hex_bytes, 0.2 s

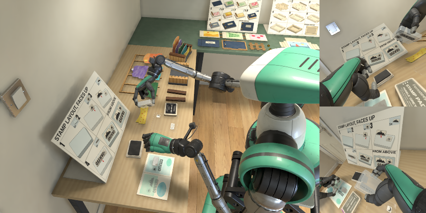R -69 735 784, 20 60 -77, -96 28 -3, 56, tips 14 12 124, 23 83 125, 6 83 125, -10 43 56, -22 42 51. L -41 792 578, -42 85 32, 84 49 -21, 17, tips 17 -24 106, 17 -68 107, 6 -43 74, -10 -40 66, -21 -39 59. Base. Camera 878, 0 70 72, 100 0 0

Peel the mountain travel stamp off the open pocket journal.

7857D879C7976EA8059268008008008008008008008008008008008008008008007798A3847675740793D2380281A8107FB7B380E7FB7FE8167FA800817805800817800800800
